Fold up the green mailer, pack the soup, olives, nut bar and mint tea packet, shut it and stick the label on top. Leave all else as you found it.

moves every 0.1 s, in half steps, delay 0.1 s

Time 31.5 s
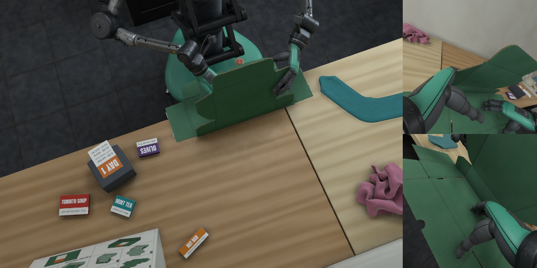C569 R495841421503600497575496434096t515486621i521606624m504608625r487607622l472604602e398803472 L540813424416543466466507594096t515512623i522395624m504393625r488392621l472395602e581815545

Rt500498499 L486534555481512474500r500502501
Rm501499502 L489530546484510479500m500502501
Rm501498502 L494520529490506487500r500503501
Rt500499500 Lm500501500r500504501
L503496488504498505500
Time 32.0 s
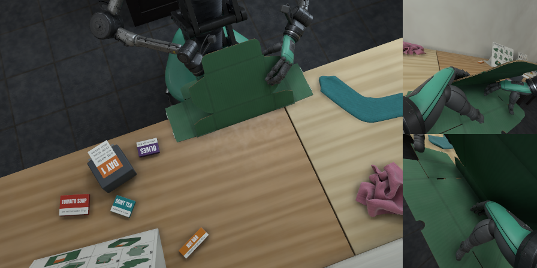C569 R495841421503600496575495435096t514484620i521606624m504607625r487607622l472604602e398803472 L537819434421551466475524594096t515512623i522394624m504394626r488392621l472395602e583813555

L507484470511494512500
Rt501500500m501498502 L511476452517492520500r500503501
Rm501497502 L514472442522490526500
L515472436523488528500
L518472437523488528500r500499499
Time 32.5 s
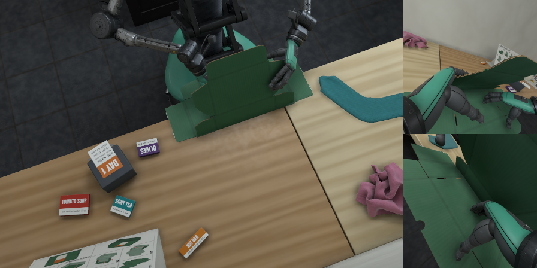C569 R495841421503600496575495435096t515483620i521606624m504607625r487607622l472604602e398803472 L540813424416542467466505594096t515512623i522394624m504394625r488395622l472395602e581815544

L521478437523488528500r500498499
Rm500497501 L525486436523490528500
L531492437523490528500
L536494438523490528500
L557500455521490524500i499500500
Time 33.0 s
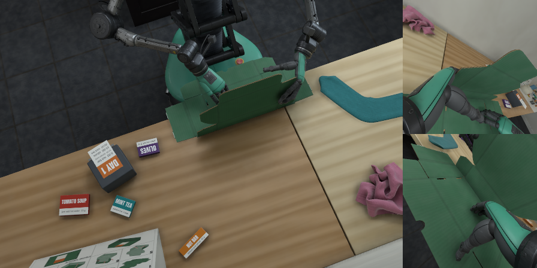C569 R495841421503600497576495435096t515483620i521606624m504607625r487607622l472604602e398803472 L546808408410527466460478589096t515512623i522394624m504394625r488394621l472395602e579814529

Rm501496502 L581504475517492520500
L598508491514494515500
L599508499512496513500
L583508501510498510500
L562506499508498507500
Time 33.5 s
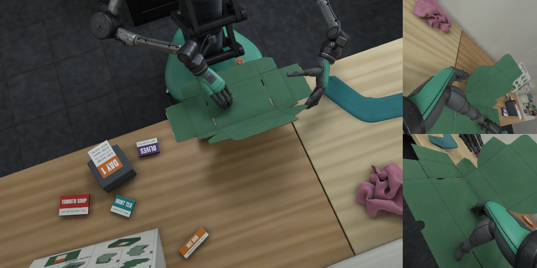C569 R495841421503600497576495435096t515483620i521606624m504607625r487607622l472604602e398803472 L566809406408519465460462584096t515512623i521394624m504394625r488394621l472395602e582810525

L533504498
L513504498501498502500
Rm500495502
hold
hold
Rm500495502
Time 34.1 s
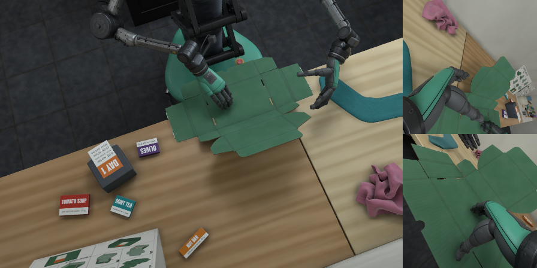C569 R495841421503600497576495435096t515483620i521606624m504607625r487607622l472604602e398803472 L572809406408517464460460582096t515512623i521394624m504394625r488394621l472395602e584808524

Rm501495503
L500502497
L502504496
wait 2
Rm501495502
hold
L500502503500498497500
L496506521503492488500
L493510540506484475500
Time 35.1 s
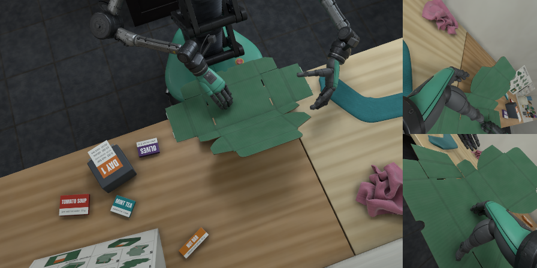C569 R495841421503600496576495435096t515483620i521606624m504607626r487607622l472604602e398803472 L572810406409519463459460582096t515512623i521394624m504394625r488393621l472395602e585809527

Rm500495501 L491514554507480470500
L487512557506480468500
L486514558508480467500
R497518500510500510500 L483514558508478467500
R500514497519500518500 L481516559508476467500
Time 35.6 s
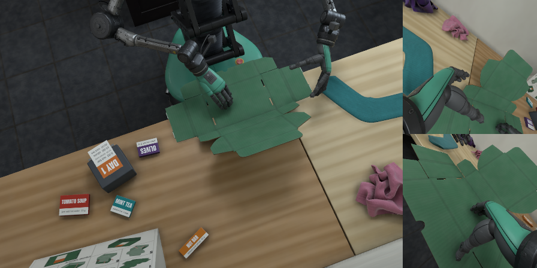C569 R495841421503600497576495435096t515483620i521606624m504607625r487607622l472604602e399803471 L569814420425544451436470570096t515512623i521394624m504394625r488393621l472395602e588810545

R505508494525500526500t500502501 L479518558507476470500
R508506491532500533500t500504502 L476522558508474471500
R508506491535500537500t500504503 L470528560510474473500
R508508491535498537500m500498503 L462530563509470476500
R508508494535498537500 L453534565509468478500e446528538
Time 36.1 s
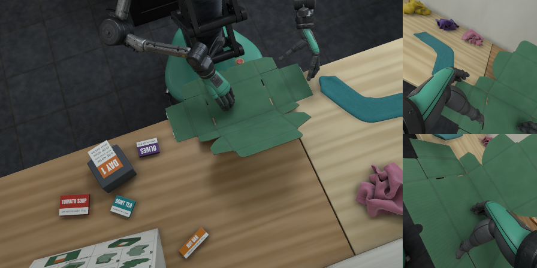C569 R497838419487599511575517436096t515487622i521606624m504602625r487607622l472604602e409802463 L565818434449562441417484554096t515512623i521394624m504394625r488393621l472395602e584813555

R506508495536500538500m500502502 L446536565508464484500e436530535
R506510495534500539500m501505502 L439540565508462487500e426532531
R505510496534498539500m501506502 L435544566507460490500e417532529
R503510498535498537500i501501500m501508501 L432546566507460490500e416526525
R502512499532500533500m501509500 L435548563508460491500e417520522
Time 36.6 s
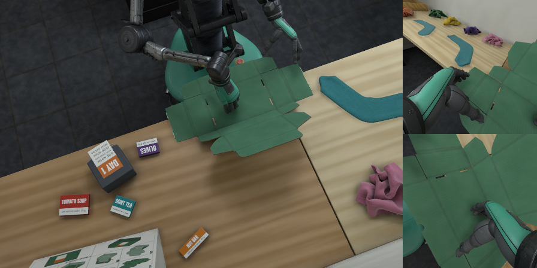C569 R499834417463588531567548443096t515488623i520605624m503600627r487607622l472604602e428797452 L552827451479571433403495525096t515512623i521394624m504394625r488393621l472395602e567820564

R501516502527500530500m502510499 L440554557507460492500e420516517
Rm502510499 L455568543504460495500e430512513
R493522508514498515500m502511498 L474576522500462497500e441510501
Ri502499500m502511498 L494566489497470500500
Rm502511497 L508538464497484500500
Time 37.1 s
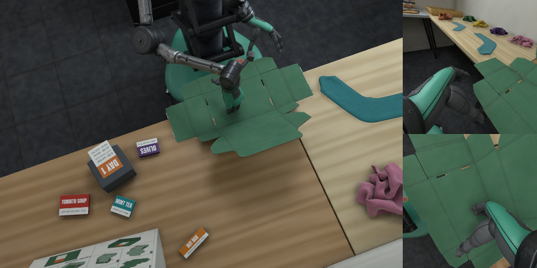C569 R500831416451577541558564450096t515488623i520607624m504603627r487607622l472604602e439793448 L541843463509573432401500487096t515512623i521394624m504394625r488393621l472395602e547824567

Ri502498500m501512497 L515496454500504500500
Ri502497501m501512497 L515464456503524500500
Ri503495502m501512497 L513452460503536500500
Ri503491503m501513497 L513454458504540499500t507498501
Ri503490503 L511460454504540499500t510497502e553494478
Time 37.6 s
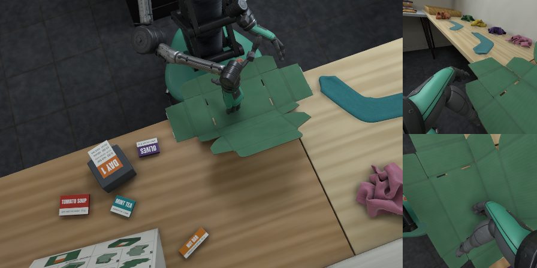C569 R500831416451577541558564450096t515488623i521605624m504605625r487607622l472604602e439793448 L544840454500573432400500501096t507514621i521394624m504394625r488393621l472395602e553825562

Ri500497501m501513498 L511462452506540501500t512497502e556494471
Ri498505499 L509466448507540500500t513496502
Ri498507499m501514499 L507470445509540498500t514495503
Rm501514499 L507476442508540497500t512494503
Ri499504499m501514499 L507482440509540496500t510494502
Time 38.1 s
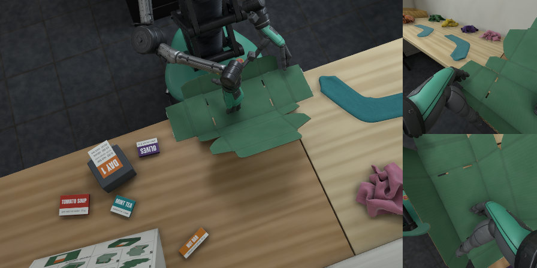C569 R500832416450576541558565450096t515488623i522602625m504605624r487607622l472604602e439793448 L545832445480577439405500532096t514515622i521394624m504394625r488393621l472395602e563823556

Ri500504498 L506486438509540496500
R490524507506500505500i500505498m501515499 L505490439509540496500t505493502
R487528510499500496500 L504494442508536494500t504494502e541478447
R484534512492500486500 L503496453506528495500t502495502
R478536514487500480500i500505498m502516498 L501498472505516496500t501495502
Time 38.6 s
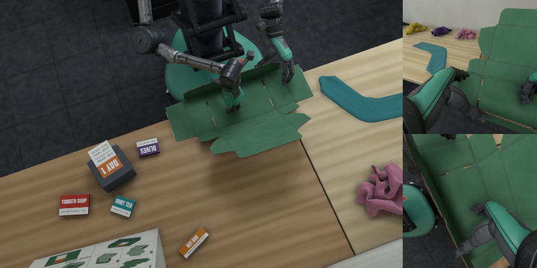C569 R500832416454580538561560448096t515488623i521604624m504604625r487607622l472604602e434795450 L546829430464582456423500564096t520512623i521394624m504394625r488393621l472395602e575818541

R476538515484502479500m502517498 L498500491502510499500t501495502
R479540516484502479500m501518498 L490504510502516499500t501495502
R479540516486500478500i500499501 L491506524503524498500
R481542514486500478500i500497501m500518497 L514510532503526498500t499496501
R481544512486500478500 L540512533503522498500t497502499
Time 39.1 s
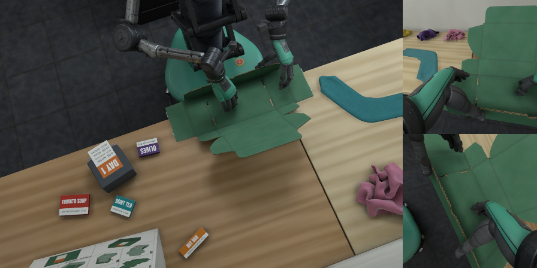C569 R497836419476595519573531438096t516486622i521608623m504606626r487607622l472604602e415801459 L544829433459584464434500575096t520508625i521394624m504394625r488393621l472395602e580815545

R483542510488500481500t499503501 L549514529502518499500t496504499
R486538508493500488500 L542510519502512499500t497504499
R492532503499500496500t498503501 L526506508t498503499
Rm501506499
Rm501499501
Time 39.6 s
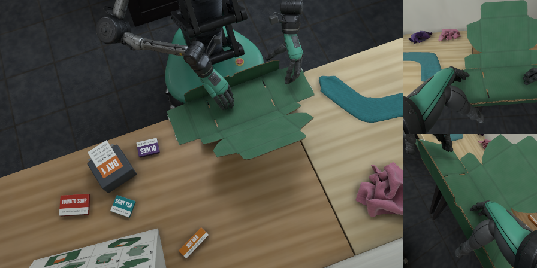C569 R495839421492600506576510436096t515488623i521606624m504620623r487607622l472604602e405802466 L553831439456585469443500582096t515512623i521394624m504394625r488393621l472395602e587810552

Rm501495502
Rm501492503 Lt500497501i500501500m500502500r500501500l500501500
R495518496508494507500m501489504 L510506490t500491501i500506501m500507500r500507500l500505503
R492518493508484507500t500501500m501486504 L523510478t500486501i500511501m500512500r500512500l500508504
R488518491509478508500m501483505 L525508454502504499500t500487500i500515501m500512500r500512500
